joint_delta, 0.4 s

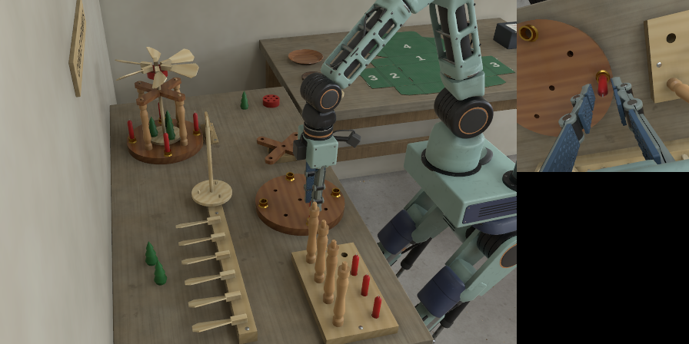R joints 6 14 14 120 -5 46 11, 424 46 97, 0 0 -100, 0 100 0, 28. Torso joints 296. Base. Camera 823 1000 900, -22 -79 -58, -96 27 -1

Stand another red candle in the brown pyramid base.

R447460528467510571572508 B500500500
